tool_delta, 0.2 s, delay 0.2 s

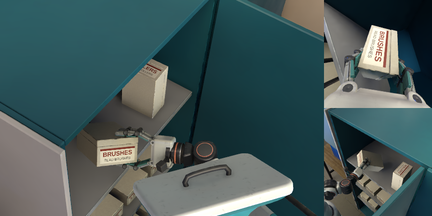R -24 1318 953, -96 17 20, -2 -80 60, 79. Camera 1453, 6 76 64, 100 -7 0

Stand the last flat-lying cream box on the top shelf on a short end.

R510527516501485529496
